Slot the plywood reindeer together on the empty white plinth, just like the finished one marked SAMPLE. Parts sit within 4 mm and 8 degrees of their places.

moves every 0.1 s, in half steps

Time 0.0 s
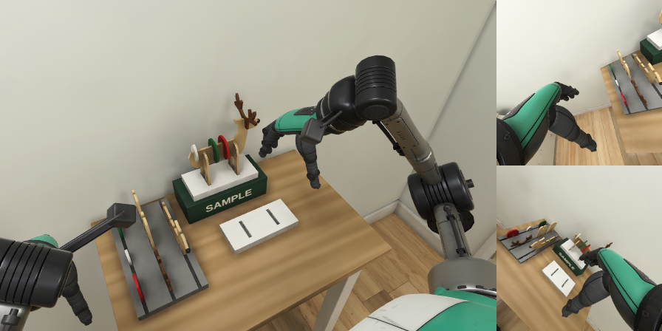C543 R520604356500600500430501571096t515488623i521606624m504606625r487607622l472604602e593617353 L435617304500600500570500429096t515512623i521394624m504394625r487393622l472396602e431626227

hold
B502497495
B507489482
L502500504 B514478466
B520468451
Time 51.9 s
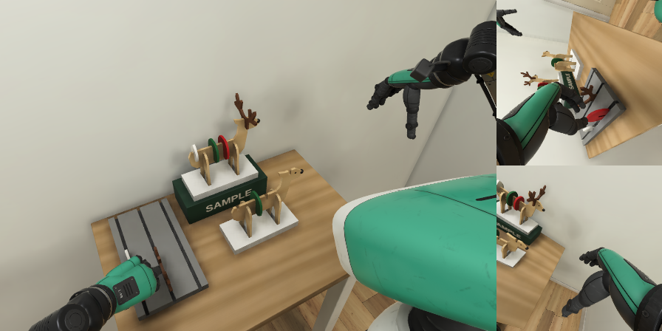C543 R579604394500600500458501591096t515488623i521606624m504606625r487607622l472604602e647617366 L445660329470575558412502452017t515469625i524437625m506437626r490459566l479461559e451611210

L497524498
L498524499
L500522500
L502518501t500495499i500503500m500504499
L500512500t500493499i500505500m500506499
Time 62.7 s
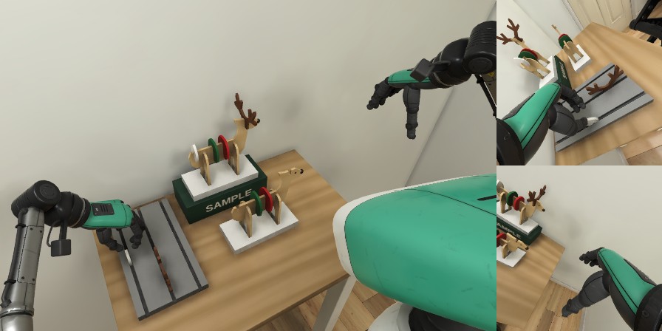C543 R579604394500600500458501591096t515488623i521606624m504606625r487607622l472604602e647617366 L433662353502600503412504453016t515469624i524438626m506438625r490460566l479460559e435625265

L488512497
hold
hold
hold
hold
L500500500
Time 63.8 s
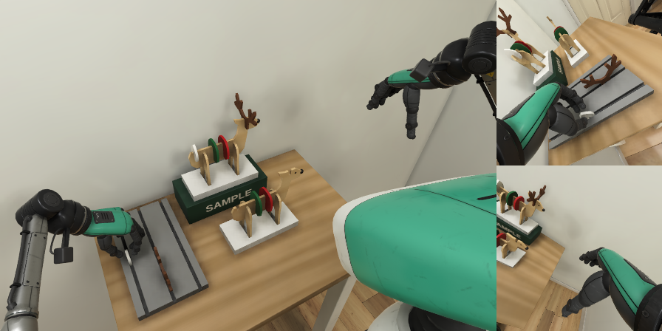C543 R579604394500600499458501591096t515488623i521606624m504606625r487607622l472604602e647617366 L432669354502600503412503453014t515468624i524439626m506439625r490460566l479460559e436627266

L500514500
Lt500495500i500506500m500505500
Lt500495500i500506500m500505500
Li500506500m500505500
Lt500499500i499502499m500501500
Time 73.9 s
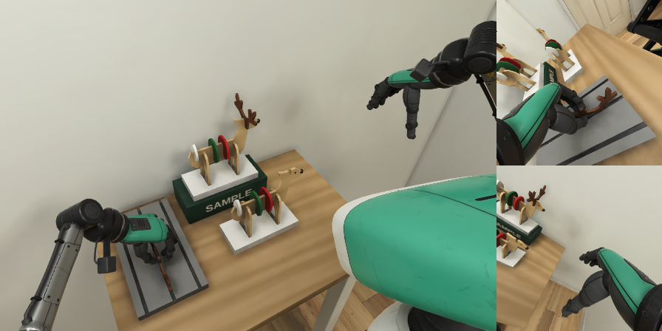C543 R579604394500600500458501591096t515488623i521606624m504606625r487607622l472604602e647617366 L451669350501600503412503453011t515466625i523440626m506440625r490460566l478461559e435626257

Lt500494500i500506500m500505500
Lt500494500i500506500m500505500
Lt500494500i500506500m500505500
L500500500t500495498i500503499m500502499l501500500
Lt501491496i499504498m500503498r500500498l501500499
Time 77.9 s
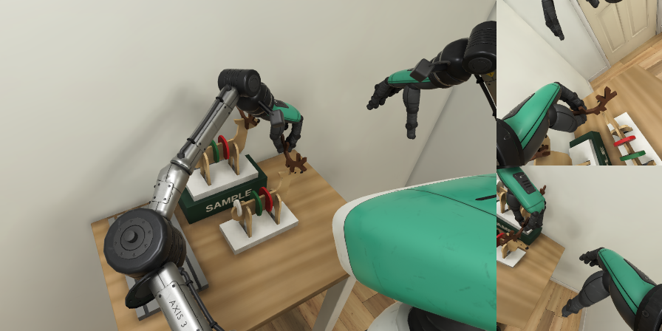C543 R579604394500600499458501591096t515488623i521606624m504606625r487607622l472604602e647617366 L523625396504600504413505451002t515462624i524445626m506445625r490458557l478459552e464608315

L500510500
L500510500
L500510500
L500510500
L501512498
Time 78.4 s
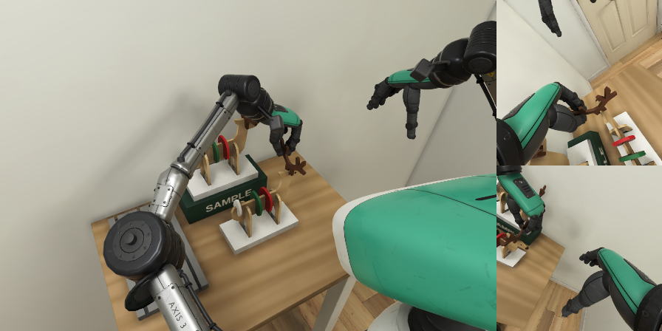C543 R579604394500600500458501591096t515488623i521606624m504606625r487607622l472604602e647617366 L523628397504600504413505451002t515462624i524445626m506445625r490458557l478459552e464610315

L499512497
L498510499
L500510500
L501510498
L501510498
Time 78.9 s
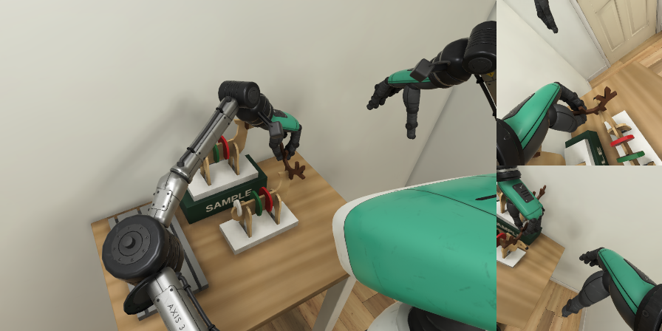C543 R579604394500600500458501591096t515488623i521606624m504606625r487607622l472604602e647617366 L523632396504600504413505451002t515462624i524445626m506445625r490458557l478459552e463612315

L500510500
L500508500
hold
hold
Lt502493498m500503499
Lt501497499i500502499m500501499
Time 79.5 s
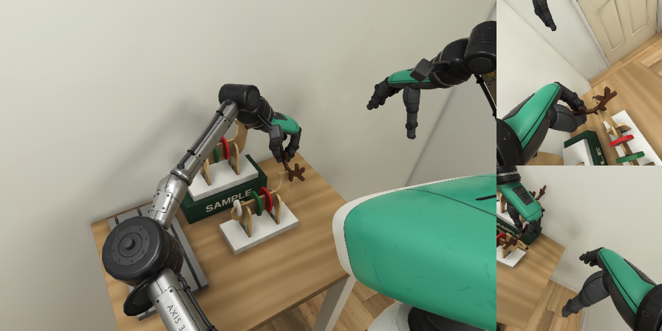C543 R579604394500600500458501591096t515488623i521606624m504606625r487607622l472604602e647617366 L523633396504600504413505451002t516462624i524445626m506445625r490458557l478459552e463613315

Lt500501500i500499500m500499500
hold
Lt500501500i500498500m500498500
Lt500502500i500498500m500498500
Lt500504500i500496500m500496500
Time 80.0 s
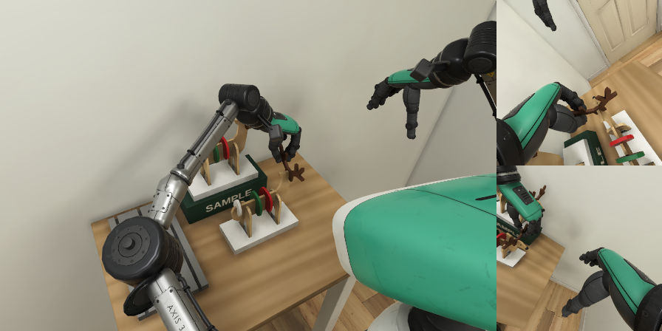C543 R579604394500600500458501591096t515488623i521606624m504606625r487607622l472604602e647617366 L523633396504600504413505451007t515464624i524443626m507442625r490458557l478459552e463613315

Lt500506500i500493500m500494500r500501504l500500502
Ll501502505
Ll500501504
Lr500500502
Lr500500502l500500502
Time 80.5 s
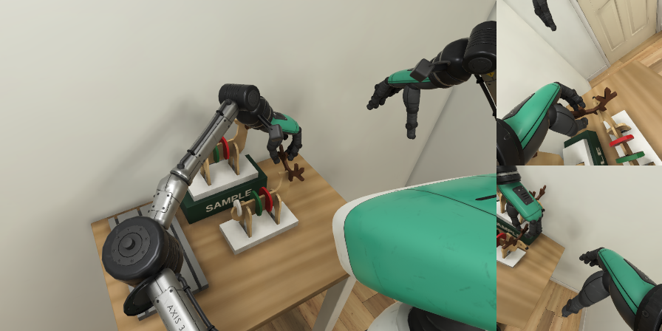C543 R579604394500600500458501591096t515488623i521606624m504606625r487607622l472604602e647617366 L523633396504600504413505451019t515470624i524436626m507436625r490459562l478460556e463613315

hold
L500492500r500500502
L500482500r500500502l500500501
L500462500l500500501e506476502
L500442500r500500502e511466502
L486432485r500501501e497466491
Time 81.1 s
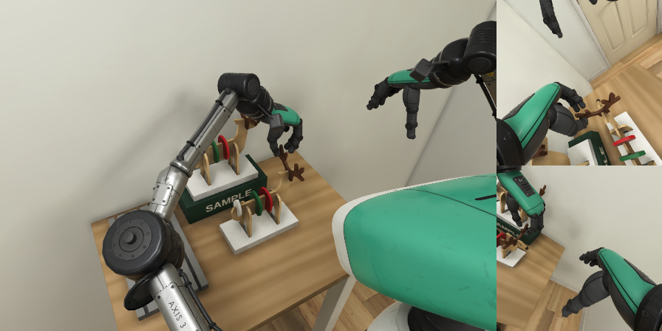C543 R579604394500600500458501591096t515488623i521606624m504606625r487607622l472604602e647617366 L523625397504600504413505451019t515470624i524436626m507436625r490459565l478460558e464608315

L465432466t500501500i500499500m500499500r500501501l501501501
L447446447t500507500i500494500m500493500
L435464436t500502500i500497500m500497500
L429478430t500505500i500495500m500495500
L429486427t500501500i500499500m500499500
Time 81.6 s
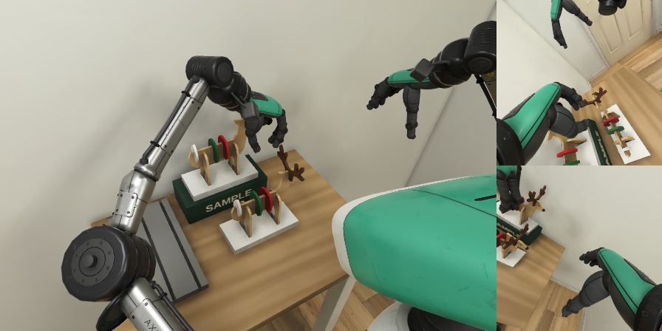C543 R579604394500600499458501591096t515488623i521606624m504606625r487607622l472604602e647617366 L509613382504600505413506451027t515474624i524432626m507432625r490460566l479461559e453606304

L429492427500500500500t500506500i500494500m500494500e445510431
L429494427t500502500i500498500m500497500e451508427
L434498433t500506500i500495500m500495500e460510434
L445502443t500501500i499500500m500499500e469512442
L461508458t500506500i500495500m500495500
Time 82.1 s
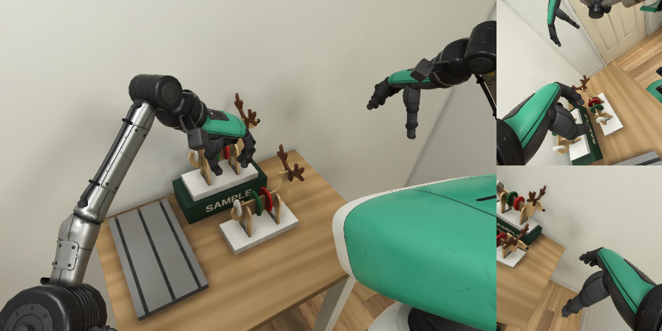C543 R579604394500600500458501591096t515488623i521606624m504606625r487607622l472604602e647617366 L492612364504600506413506451038t515479624i524427626m507426625r490460566l479461559e441609286

L477510477t500510500i500490500m500491500
L490508490t500515500i500485500m500486500
L498504496t500518500i500483500m500483500
Lt500518500i500483500m500482500
Lt500516499i500483499m500482500
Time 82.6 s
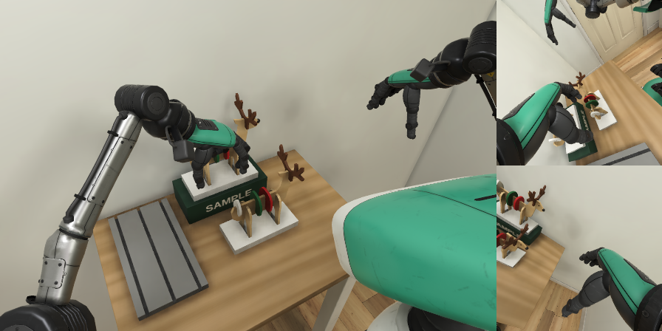C543 R579604394500600500458501591096t515488623i521606624m504606625r487607622l472604602e647617366 L488613361504600505413506451078t515500625i524406626m507407625r490460566l479461559e439610282

Lt500513498m500487499
Li500494499m500493500
hold
hold
hold
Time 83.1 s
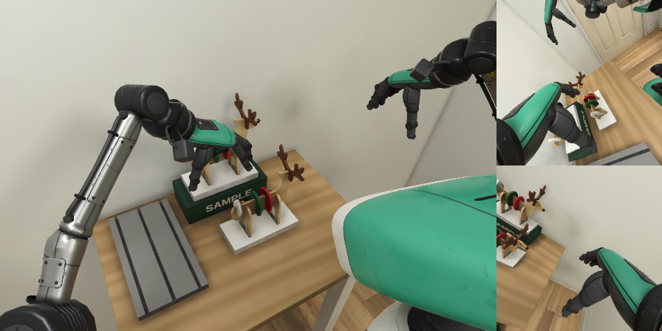C543 R579604394500600500458501591096t515488623i521606624m504606625r487607622l472604602e647617366 L488613361504600505413506451096t515512623i524396625m507394625r490460566l479461559e439610282

hold
hold
hold
hold
hold
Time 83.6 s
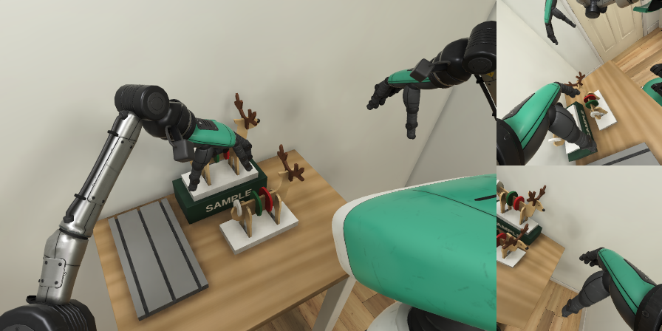C543 R579604394500600500458501591096t515488623i521606624m504606625r487607622l472604602e647617366 L488613361504600505413506451096t515512623i524396625m507394625r490460566l479461559e439610282

hold
hold
hold
hold
hold
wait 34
done
